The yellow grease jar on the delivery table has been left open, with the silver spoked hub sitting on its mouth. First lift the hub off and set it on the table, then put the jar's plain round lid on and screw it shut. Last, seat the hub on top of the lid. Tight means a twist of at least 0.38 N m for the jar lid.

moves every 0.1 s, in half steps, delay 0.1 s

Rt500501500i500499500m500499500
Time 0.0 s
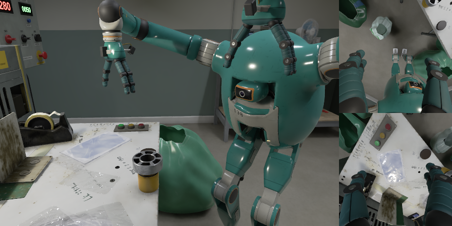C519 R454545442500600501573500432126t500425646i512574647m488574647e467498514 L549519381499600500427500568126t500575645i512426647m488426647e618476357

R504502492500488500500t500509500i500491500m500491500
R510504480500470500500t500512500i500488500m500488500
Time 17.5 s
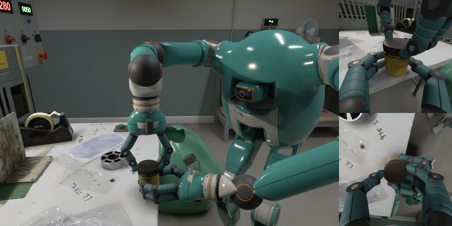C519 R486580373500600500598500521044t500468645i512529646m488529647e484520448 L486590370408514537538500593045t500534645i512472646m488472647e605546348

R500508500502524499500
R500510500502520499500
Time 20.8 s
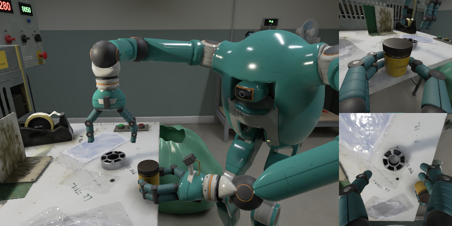C519 R457575401500600499600500510106t500438646i512561647m488560647e467517475 L486590370409514538539500592045t500533645i512472647m488471647e605545348

R498514501
R500504500
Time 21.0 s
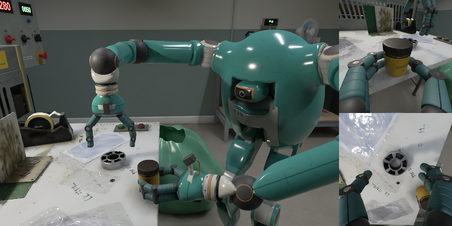C519 R456579401500600500599500511106t500438646i512561647m488560647e466519476 L486590370409514538539500592045t500533645i512472647m488471647e605546348

R500502500
hold
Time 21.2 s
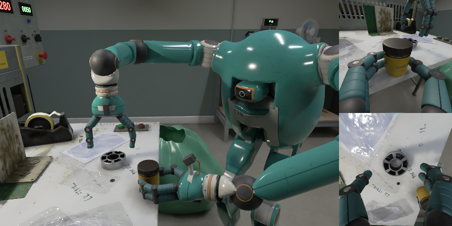C519 R456580401500600500599500511106t500438646i512561647m488560647e466519476 L486590370409514538539500592045t500533645i512472647m488471647e605545348

hold
R500510500
R503522501
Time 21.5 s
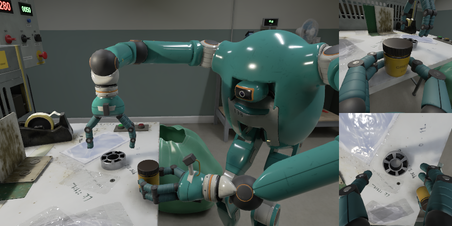C519 R456580401500600500599500511106t500438646i512561647m488560647e467519476 L486590370409514538539500592045t500533645i512472647m488471647e605545348

R503536501
R501544502
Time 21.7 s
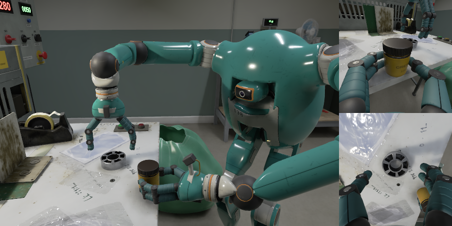C519 R456582402500600500599500511106t500438646i512561647m488560647e466520476 L486590370409514538539500592045t500533645i512472647m488471647e605545348

R501542502
R503536501t500506500i500496500m500497500
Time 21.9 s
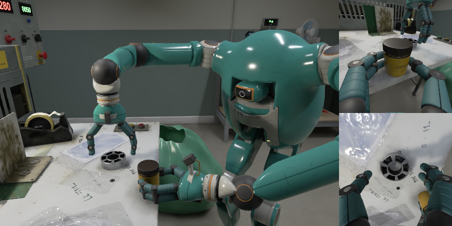C519 R456587402500600500599500511106t500438646i512561647m488560647e466522476 L486590370409514538539500592045t500533645i512472647m488471647e605545348

R502522499t500514500i500489500m500490500
R500512500i500489500m500490500
